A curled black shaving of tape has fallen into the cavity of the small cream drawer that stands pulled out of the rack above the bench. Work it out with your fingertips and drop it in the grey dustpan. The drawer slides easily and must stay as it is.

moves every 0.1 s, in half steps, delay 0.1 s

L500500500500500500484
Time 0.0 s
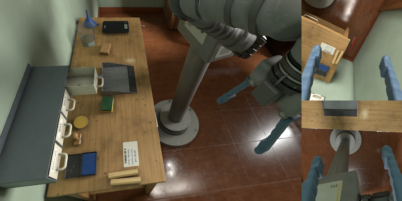C556 R502592465500600500466500594124e479557539 L561589297500600500541500409124e528552368

L504498504497498490500
L509498513494496473462
L512494527490492449500
L513490543486490427460
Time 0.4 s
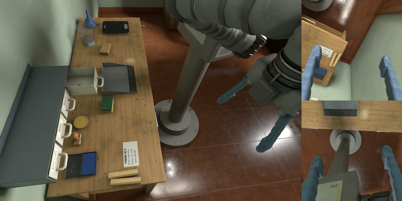C556 R503592465500600500466500594124e479557539 L562588298508600498542495409117e527554369

L512482555485488413460
L509476565485488405460e437652569
L505470573487488403475e448676552
L498466580489486401481e466698531
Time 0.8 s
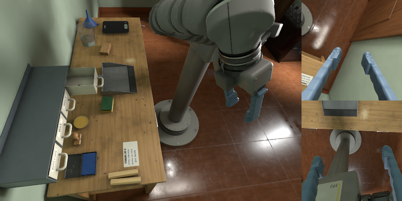C556 R502592465500600500466500594124e479557539 L564585307553584492538467414043e516573379

L493458588491480401500e485706509
L487452593493474403500e507700488
L480444601495464405500e524682470
L470438608495454409500e535658459
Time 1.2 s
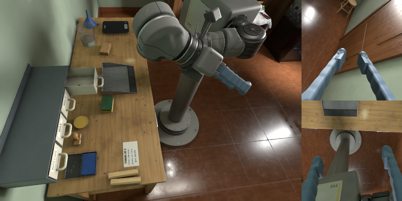C556 R502592465500600500466500594124e479557539 L563578321590543496523445420026e512606382

L455436615494444417500e540624453
L439438622492434425500e533586458
L422446624489424437500e532560446
L404458623482416448500e542548417
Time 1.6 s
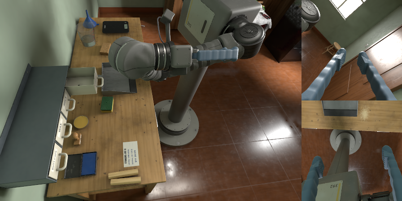C556 R502592465500600500466500594124e479557539 L556568340597500524517433428026e517628376

L402476607479418462500e550536394
L410492579480430476500e573532355
L419504558481444489500e588520340
L426510547481450493500e592506347
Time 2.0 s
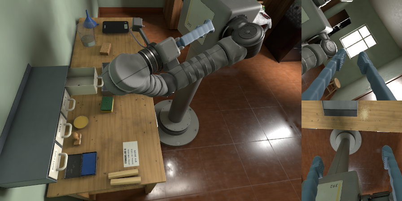C556 R502592465500600500466500594124e479557539 L540564357578486561529421445026e524635362

L414520546476448496500e596478349
L390534548470440500500e602446347
L368550542462434505500e604414351
L355566531455434509500e592394375
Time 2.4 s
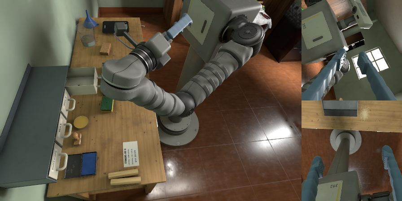C556 R502592465500600500466500594124e479557539 L525567365557494582540414467026e539633337

L352578519451440510500e565390411
L353586509449446510500e538394443
L357590501447454510500
L362592500445460510500
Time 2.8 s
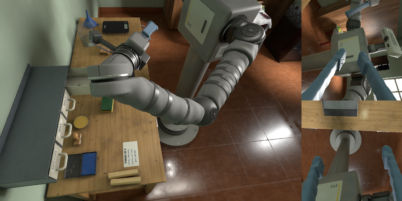C556 R502592465500600500466500594124e479557539 L502580369529520594548413504026e550616321

L366596500443468510500
L368598500441472508500
L372602500437478505500
L374604500433482505500
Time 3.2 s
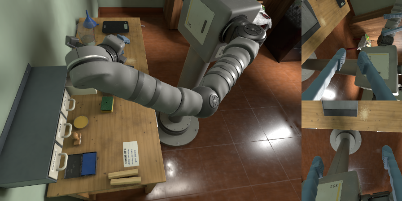C556 R502592465500600500466500594124e479557539 L480596370512549586548421538026e547604322

L376606501429484505500
L376606497423488504500
L374604492417490506500
L373598486409492507500
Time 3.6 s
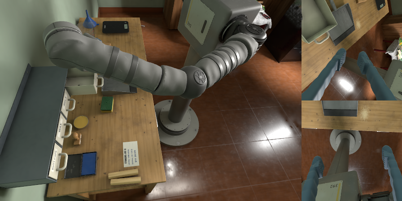C556 R503592465500600500466500594124e479557539 L460614370506578562545442568026e536594332

L373584484409494511500
L375566482411496515500
L391548484427498516500
L415536487447500514500
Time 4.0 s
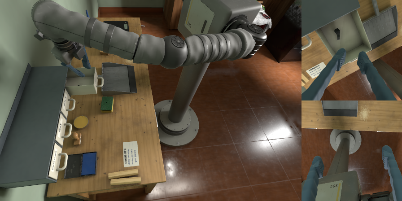C556 R502592465500600500466500594124e479557539 L439629369501598518545483588026e522585353

L443524490467500510500
L468512494483500507500
hold
hold
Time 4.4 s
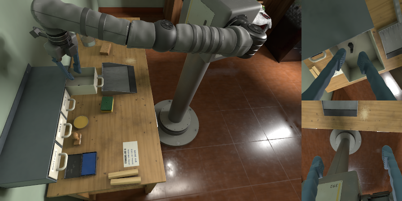C556 R502592465500600500466500594124e479557539 L430633367496600500545502589026e515584371

hold
L498500500
hold
hold
L502504496500496498500
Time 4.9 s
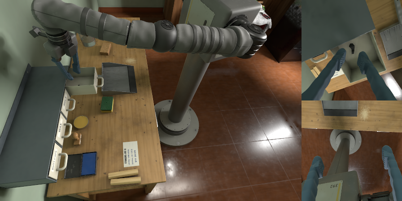C556 R502592465500600500466500594124e479557539 L430633367495600499545503589026e515584370

L505512492500492498500
L505530492502492496500
L502552494
L502574498502498494500
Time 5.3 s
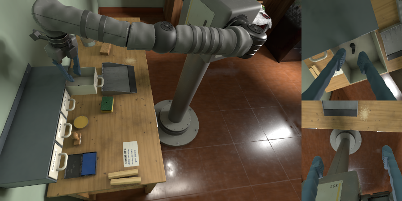C556 R503592465500600500466500594124e479557539 L431636366496600500542502591026e515585370

L500586500
L500576500500500496500
L500556500
L500532500
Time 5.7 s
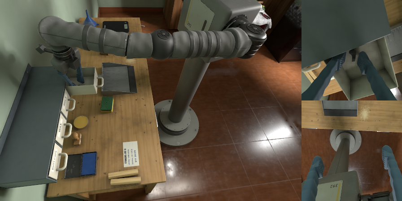C556 R502592465500600500466500594124e479557539 L431648366499600501542500591026e514591369

L500520500
hold
hold
L500504498500500498500
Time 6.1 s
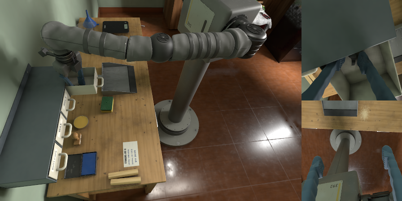C556 R502592465500600500466500594124e479557539 L431651366499600500542500591026e514594369

L500504498500500498492
hold
hold
hold
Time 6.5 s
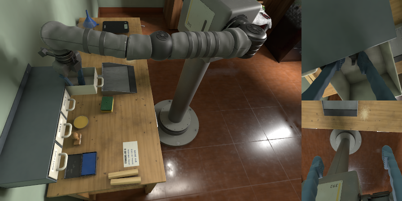C556 R503592465500600500466500594124e479557539 L431651366500600500542500591026e514593371

hold
hold
L500502500500500500492
hold
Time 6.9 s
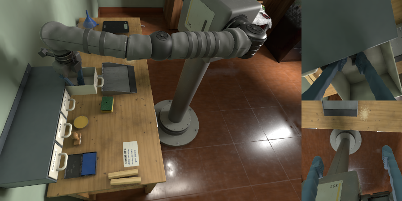C556 R503592465500600500466500594124e479557539 L431651366500600500542500591016e514593371

hold
hold
hold
L500502500500500500505
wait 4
L502476502
L504448502
L506406504500500502500
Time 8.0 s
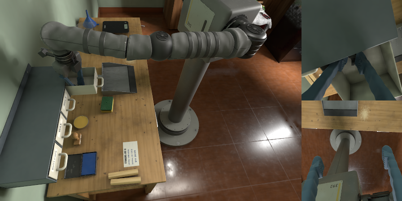C556 R502592465500600500466500594124e479557539 L431651366500600500542500591016e514593371

L509384509500500504500
L519386536500500500500e513446481
L533406567
L545442600500500496500
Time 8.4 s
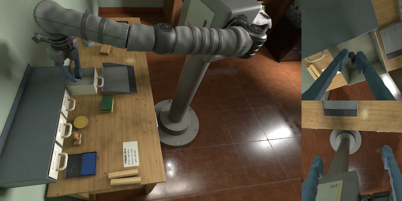C556 R502592465500600500466500594124e479557539 L432635368498600500542501591016e515584369

L553472618
L556496629
L556510635
L556528633
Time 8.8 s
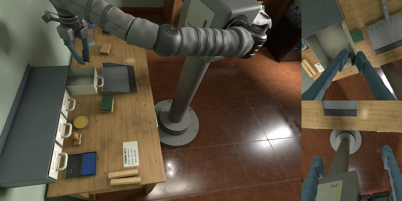C556 R502592465500600500466500594124e479557539 L440627385499600499542501591016e518583363

L554544630
L551564620
L546582610
L539598595
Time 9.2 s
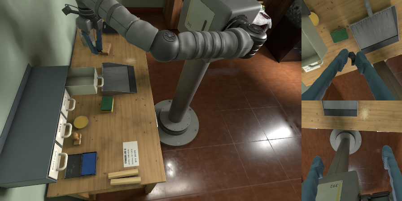C556 R502592465500600500466500594124e479557539 L448633407499600499542501591016e517588363

L534612585
L529622572e495578518
L524630560e497576516
L520636550
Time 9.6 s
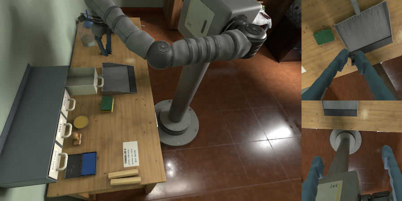C556 R502592465500600500466500594124e479557539 L454651421500600500541500591016e515601366

L517638541
L516642533
L512642527e509576517
L510644525
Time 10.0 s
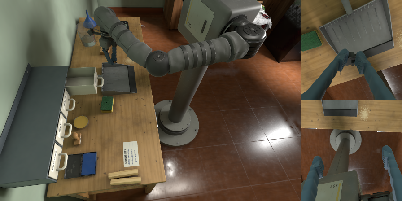C556 R502592465500600500466500594124e479557539 L457673429500600500542500591016e515614369

L510642525
L510638525
L510630521e514562529
L509608519
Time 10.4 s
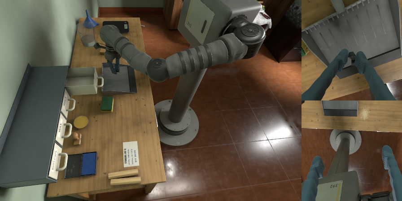C556 R502592465500600500466500594124e479557539 L459697433501600500541500591016e517626374

L505582514
L503550508
hold
hold
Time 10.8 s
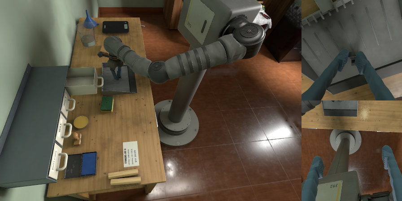C556 R502592465500600500466500594124e479557539 L460712435500600500541500591016e519633378

hold
hold
L500500500500500500525
hold
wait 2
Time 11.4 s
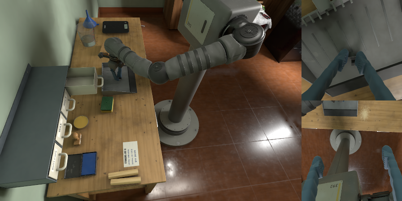C556 R502592465500600500466500594124e479557539 L460713436500600500542500591016e519634378

hold
hold
L500490500
L500474500
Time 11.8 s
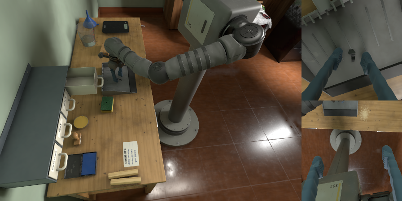C556 R502592465500600500466500594124e479557539 L460713436500600500542500591041e519634378

L500444500500500500539
L498410500
L498384500500500500540
L500370498500500500540
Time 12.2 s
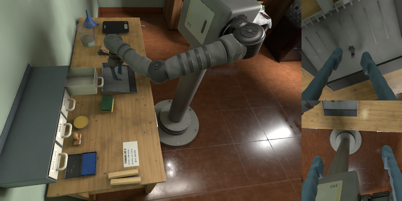C556 R502592465500600500466500594124e479557539 L460706436500600500542500591041e518630376

L502380500500500498540
L502404500500500498540
L500436500500500498540
L500466500500500498540
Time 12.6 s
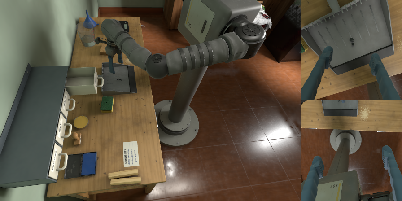C556 R502592465500600500466500594124e479557539 L460686436499600500542500591081e515618372

L500486500500500500537
hold
hold
hold
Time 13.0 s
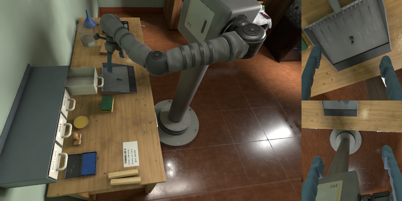C556 R502592465500600500466500594124e479557539 L460682436500600500541500591124e515615372

hold
hold
hold
hold
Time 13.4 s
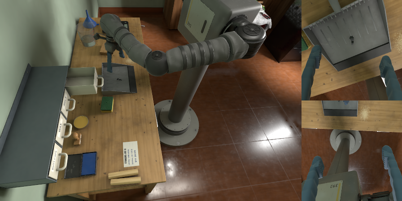C556 R502592465500600500466500594124e479557539 L460682436500600500541500591124e515615372

hold
hold
hold
hold
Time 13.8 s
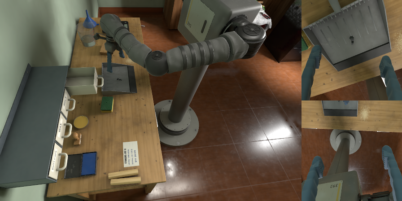C556 R502592465500600500466500594124e479557539 L460682436500600500541500591124e515615372

done
